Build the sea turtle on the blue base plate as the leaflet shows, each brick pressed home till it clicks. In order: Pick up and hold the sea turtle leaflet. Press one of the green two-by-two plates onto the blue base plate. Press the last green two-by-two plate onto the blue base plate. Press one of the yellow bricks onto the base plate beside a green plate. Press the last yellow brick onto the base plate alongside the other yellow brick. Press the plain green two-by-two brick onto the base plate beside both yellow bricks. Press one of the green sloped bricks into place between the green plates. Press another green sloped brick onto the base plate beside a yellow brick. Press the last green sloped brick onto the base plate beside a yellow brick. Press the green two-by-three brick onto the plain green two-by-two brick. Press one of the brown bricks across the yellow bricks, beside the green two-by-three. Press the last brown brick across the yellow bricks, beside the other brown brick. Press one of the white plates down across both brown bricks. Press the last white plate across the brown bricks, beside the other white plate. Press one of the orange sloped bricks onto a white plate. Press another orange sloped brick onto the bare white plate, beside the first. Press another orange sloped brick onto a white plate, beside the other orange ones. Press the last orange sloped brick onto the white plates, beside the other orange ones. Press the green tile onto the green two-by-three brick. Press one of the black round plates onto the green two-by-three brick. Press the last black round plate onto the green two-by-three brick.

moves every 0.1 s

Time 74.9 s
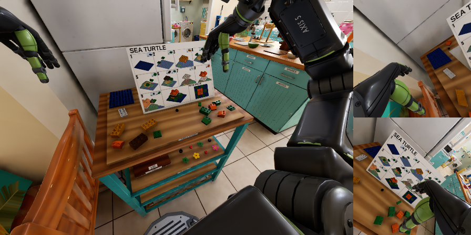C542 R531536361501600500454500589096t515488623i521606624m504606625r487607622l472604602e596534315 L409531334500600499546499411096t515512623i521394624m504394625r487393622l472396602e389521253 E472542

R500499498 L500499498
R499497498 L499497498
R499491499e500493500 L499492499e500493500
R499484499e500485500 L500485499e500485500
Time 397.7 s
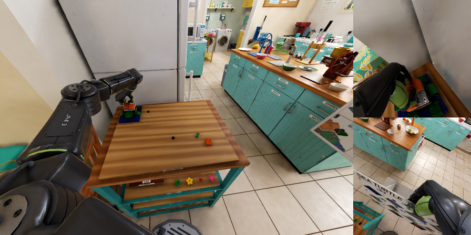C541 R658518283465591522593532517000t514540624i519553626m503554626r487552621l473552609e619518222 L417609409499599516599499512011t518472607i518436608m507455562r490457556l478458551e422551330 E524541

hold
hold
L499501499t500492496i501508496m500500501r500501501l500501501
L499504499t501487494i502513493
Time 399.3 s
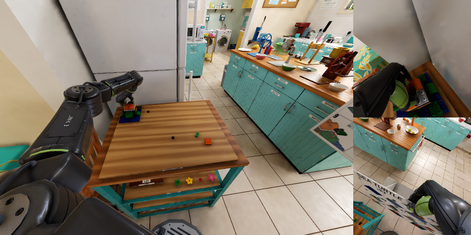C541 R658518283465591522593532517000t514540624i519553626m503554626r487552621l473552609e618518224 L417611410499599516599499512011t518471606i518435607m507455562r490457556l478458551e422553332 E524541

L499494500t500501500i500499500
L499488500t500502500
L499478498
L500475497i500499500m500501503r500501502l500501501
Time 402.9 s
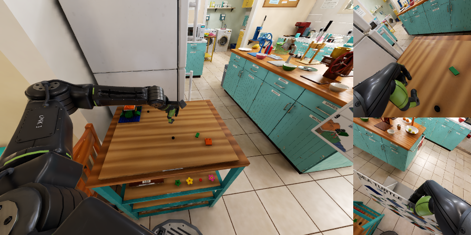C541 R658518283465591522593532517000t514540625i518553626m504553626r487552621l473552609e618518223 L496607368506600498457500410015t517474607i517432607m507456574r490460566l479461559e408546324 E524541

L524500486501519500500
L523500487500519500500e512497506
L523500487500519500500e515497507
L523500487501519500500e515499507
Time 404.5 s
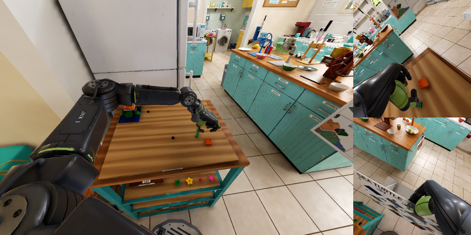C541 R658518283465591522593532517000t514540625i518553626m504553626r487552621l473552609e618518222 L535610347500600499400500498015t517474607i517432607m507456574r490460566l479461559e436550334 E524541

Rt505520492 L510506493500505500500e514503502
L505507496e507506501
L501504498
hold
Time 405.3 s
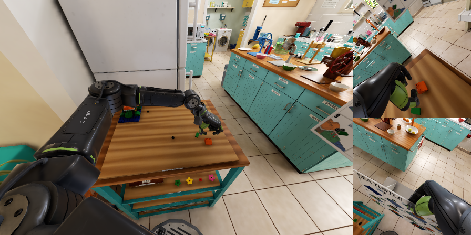C541 R658518283465591522593532517000t514540625i518553626m504553626r487552621l473552609e618517223 L538613346500600499400500500015t517474607i517432607m507456574r490460566l479461559e440551335 E524541

L498499500
hold
hold
hold
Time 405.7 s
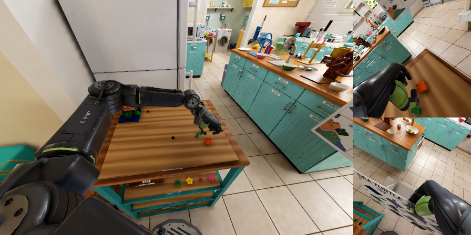C541 R658518283465591522593532517000t514540625i518553626m504553626r487552621l473552609e618517223 L538613346500600499400500500015t517474607i517432607m507456574r490460566l479461559e440551335 E524541

L500509500501500500500
L501518501502500500500
L500521501
L499518500
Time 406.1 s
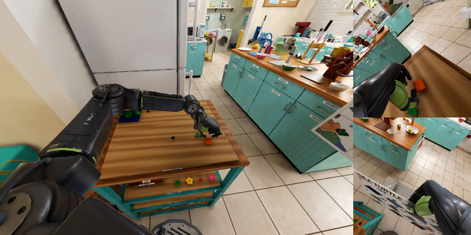C541 R658518283465591522593532517000t514540625i518553626m504553626r487552621l473552609e618518223 L538620346500600500400500500015t517474607i517432607m507456574r490460566l479461559e441554335 E524541

L499512499
L499507499
hold
hold
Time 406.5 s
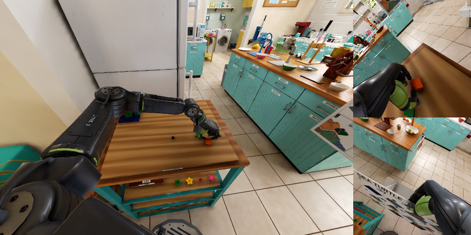C541 R658518283465591522593532517000t514540625i518553626m504553626r487552621l473552609e618517223 L538623346500600500400500500015t517474607i517432607m507456574r490460566l479461559e441556335 E524541

hold
Lt500495500i500505501
hold
L499500499i500505500
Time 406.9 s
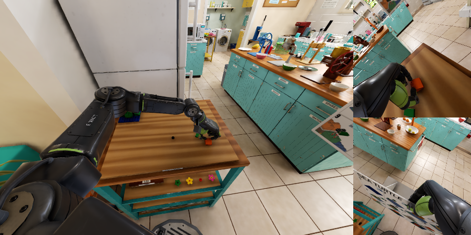C541 R658518283465591522593532517000t514540625i518553626m504553626r487552621l473552609e618517223 L538623346500600500400500500010t517471607i517435609m507456574r490460566l479461559e441556335 E524541

Lt500501499i500501499
L498500499t500499498i500503498m500500499r500500499
Lt501497498i501505498m500500497r500500497l500500497
Ll501500497
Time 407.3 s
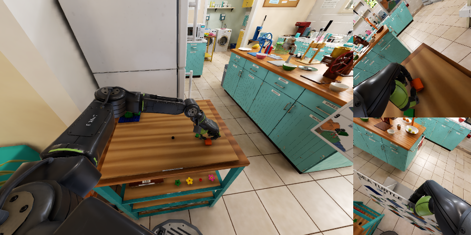C541 R658518283465591522593532517000t514540625i518553626m504553626r487552621l473552609e618518223 L538623346500600500400500500010t517472606i518436608m507456572r490460564l479461558e441556335 E524541

L499500500t501496498i501505498m500500497r500500497
L499501500m500500497r500500497l501499498
Lm500500497r500500497l500500498
L499501499500499500500m500500497r500500497l500500498
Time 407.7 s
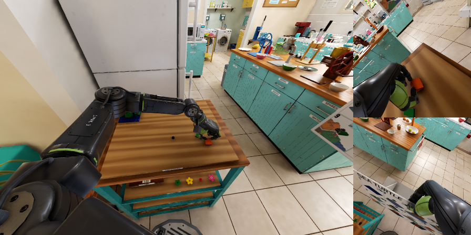C541 R658518283465591522593532517000t514540625i518553626m504553626r487552621l473552609e618518223 L538623346500600500400500500010t518471606i518436608m507456568r491460561l479460555e442557335 E524541

Lm500500497r500500497l500500498
hold
Lm500500497r500499498l500499498
hold
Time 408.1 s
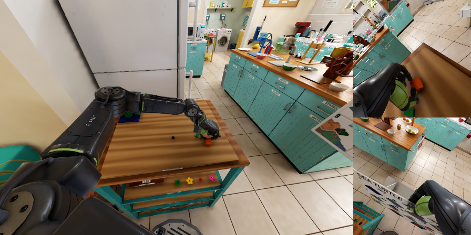C541 R658518283465591522593532517000t514540625i518553626m504553626r487552621l473552609e618518223 L538623346500600500400500500010t517471606i518436608m507456565r491460558l479460552e442556335 E524541

hold
L495491501m500499498r499499499l500499499
L489482504500498500500
L480481510501493500500e484485498
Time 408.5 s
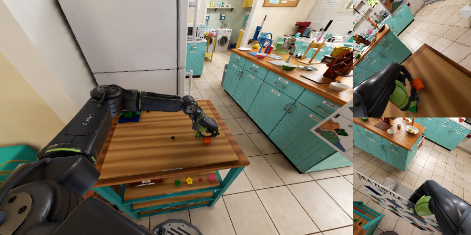C541 R658518283465591522593532517000t514540625i518553626m504553626r487552621l473552609e618517223 L536620347500600500400500499011t518471606i518436608m507455562r490459557l478459551e439555334 E524541

L471487515500487500500t499496498r500498499e476485496
L464490518500484499500
Rt506520492i502485494 L459491521500483500500
L456491523500482500500
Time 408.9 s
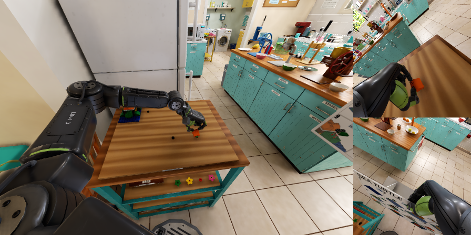C541 R658518283465591522593532517000t515540625i520553626m504553626r487552621l473552609e618518223 L522616355500600501403500477011t518471606i518436608m507455562r490457556l478459551e426550332 E524541

Ri500487495 L456491524500482500500
Rt503520492i497490496 L455492523500482500500e470492487
Rt502520492i497491496m500498499l501499499 L455492523500482500500
Ri498488495 L456491523501482500500
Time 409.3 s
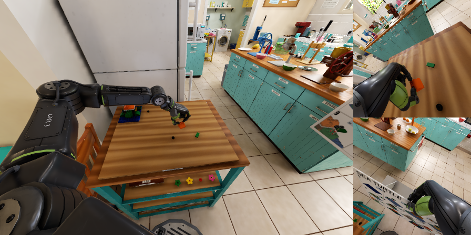C541 R658518283465591522593532517000t517541625i522554626m504554626r487552621l473551608e618518223 L501612367500600501414501448011t518471606i518436608m507455562r490457556l478459551e412547326 E524541

L455491524500482501500
Rm500497498l499501501 L455491524500482500500
L456492524500482500500
L456492523500482500500
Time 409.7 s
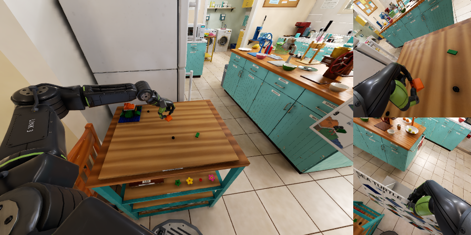C541 R658518283465591522593532517000t516541625i522554626m504554625r487552621l472552609e618518223 L482608378500600501431500427011t518471606i518436608m507455562r490457556l478459551e402548320 E524541

L455491524501482501500e485497488
L455491524501482501500e488497490
L456491523500482500500e490498491
L456492523500482500500
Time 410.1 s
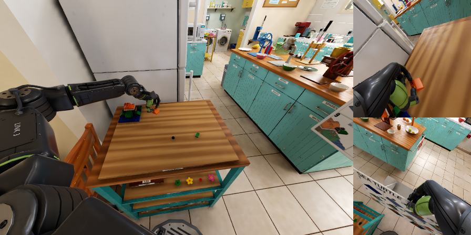C541 R658518283465591522593532517000t516541625i522554626m504554625r487552621l472552609e618517223 L463605388499600501454500411011t518471606i518436608m507455562r490457556l478459551e396547315 E524541

L456492523500482500500
L456491524500482501500
L455491524501482501500
L456492523501482500500
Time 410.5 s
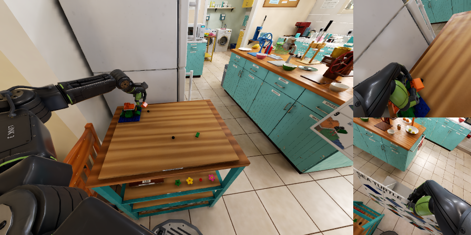C541 R658517283465591522593532517000t516541625i522554626m504554625r487552621l472552609e618517223 L444601399499600501479501402011t518471606i518436608m507455562r490457556l478459551e394547313 E524541

L457492522500482500500e501496500
Rt501519492i498486494l500499500 L459492522500482501500
L463492520501483501500
L470496516501487501500
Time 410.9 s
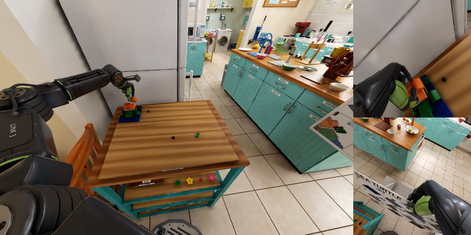C541 R658518283465591522593532517000t516540625i523553626m504554625r487552621l472551609e619518223 L427599408498600501505501400011t518471606i518436608m507455562r490457556l478459551e395547314 E524541

Ri497488495m501497499l501498499 L477498511500491500500
L486503507
L492505503
Ri498486494l501500500 L497504501501500501500
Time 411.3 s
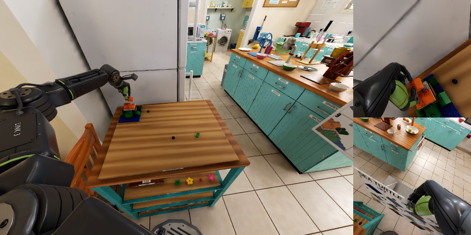C541 R658518283465591522593532517000t516541624i521554626m504554626r487552621l473550608e619518223 L422600411498600500510500401011t518471606i518436608m507455562r490457556l478459551e397547315 E524541

L499501499
hold
hold
Ri500485494l499501500
